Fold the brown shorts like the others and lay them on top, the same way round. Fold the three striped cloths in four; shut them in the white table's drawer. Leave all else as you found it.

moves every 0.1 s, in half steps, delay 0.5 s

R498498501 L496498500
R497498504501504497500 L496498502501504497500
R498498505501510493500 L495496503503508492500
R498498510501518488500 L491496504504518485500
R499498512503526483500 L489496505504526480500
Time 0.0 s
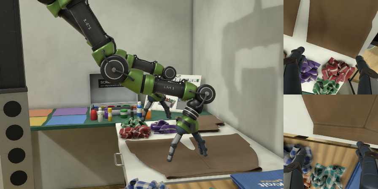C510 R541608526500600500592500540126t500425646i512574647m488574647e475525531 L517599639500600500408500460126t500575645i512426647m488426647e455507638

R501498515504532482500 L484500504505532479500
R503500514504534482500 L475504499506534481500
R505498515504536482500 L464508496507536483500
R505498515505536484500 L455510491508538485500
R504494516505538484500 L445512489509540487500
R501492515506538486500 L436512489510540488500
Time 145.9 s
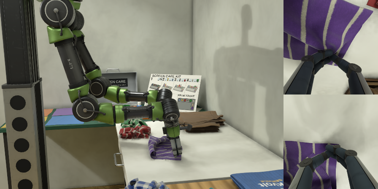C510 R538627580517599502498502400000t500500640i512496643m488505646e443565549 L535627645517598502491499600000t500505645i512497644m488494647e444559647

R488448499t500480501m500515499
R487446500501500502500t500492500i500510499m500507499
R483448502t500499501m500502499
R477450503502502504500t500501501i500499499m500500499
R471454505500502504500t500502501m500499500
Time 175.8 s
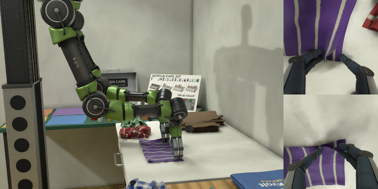C510 R537628582504600498514497401043t500469645i512529646m488529647e452562551 L528629644506600497486504599043t500531646i512471647m488471647e443560647

Lt500499500
hold
Li500501499
hold
R499490498 L498492501i500501499
R497476499 L498478501
R497458499499500498500 L498458501501500497500i500500501
R496440502501500493500 L496440500501500493500
R490430498503500487500 L487430500504500485500
R479426495504500480500 L477428503505500475500
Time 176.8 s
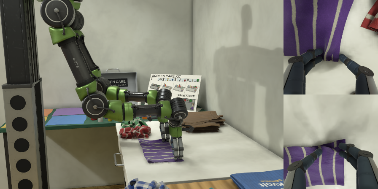C510 R537628581504600498514498401042t500470645i512529646m488529646e452562551 L528629644506600497486504599042t500530646i512471646m488471647e443560648

R468430489505500475500 L464430504507500470500
R457436486505500475500 L454436507506500468500
R448442481505500475500 L445442507507500470500
R445450479504498476500 L439450508505500470500
R439456477504498478500 L436456510506498472500
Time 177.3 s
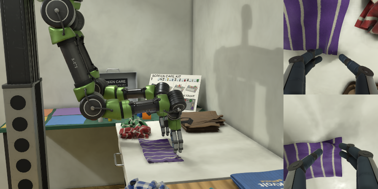C510 R536618581508600499514498401042t500470645i512529646m488529646e449563551 L527619644511599498486503599042t500530646i512471647m488471647e440561648

R436462476504500480500 L431460510504498473500
R440468479504500482500 L436468510504498478500
R448476481504500485500 L444474508504500482500
R462484487 L462484505503500487500
L479492504
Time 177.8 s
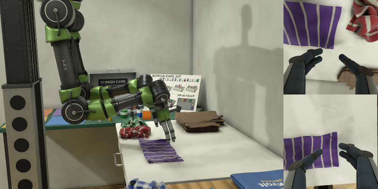C510 R527606577526597502514499401042t500470645i512529646m488529646e433567548 L518606646533594503487502599042t500530646i512471647m488471647e422566651

R492496497499500498500 L492498502501500497500
hold
hold
L497498499
hold
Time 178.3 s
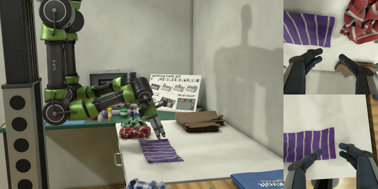C510 R518600574536593505514500401042t500470645i512529646m488529646e416567546 L507600648545589506486501599042t500530646i512471647m488471647e405567657

hold
R496500500 L497498499
hold
L497498499
hold
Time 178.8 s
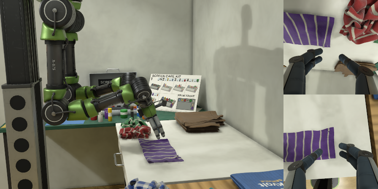C510 R517600573537593505514499401042t500470645i512529646m488529646e415567546 L506600648546588506486500599042t500530646i512471647m488471647e404567657

hold
B499500500
B493500500
B482499500
B469498500
B457497500
B447496500
B440496501
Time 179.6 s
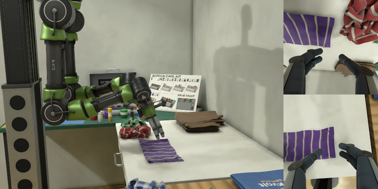C510 R516600573537593505514499401042t500470645i512529646m488529646e414567546 L506600647546588506486500599042t500530646i512471647m488471647e404567657

B436496501
B435495500
B435495500
B438495500
B442496500
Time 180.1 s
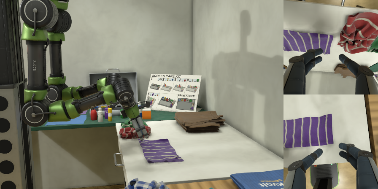C510 R496600569537593505514499401042t500470645i512529646m488529646e396567542 L485600643546588506486500599042t500530646i512471647m488471647e386567654

B450496500
B459497500
B471498500
B483499500
hold
